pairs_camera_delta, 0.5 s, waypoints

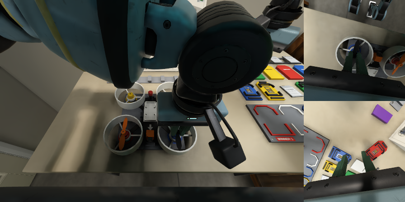R 303 -120 371, -1 62 79, -71 -56 43, 40. L 66 75 278, 0 62 79, -100 0 0, 11. Base. Head 0 52. Camera 317, 0 -62 -79

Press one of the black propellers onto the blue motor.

R: position x=+0 y=+0 z=+0 | L: position x=+0 y=+5 z=+7 grip=-11
